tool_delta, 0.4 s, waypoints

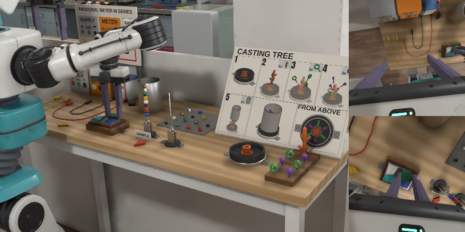R -249 599 1662, 0 100 0, 94 0 -35, 34. L -489 359 1905, 0 100 0, 81 0 -58, 128. Base. Camera 658, -2 35 94, 100 6 0

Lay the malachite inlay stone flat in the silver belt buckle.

R499500505500500500490 L500500500
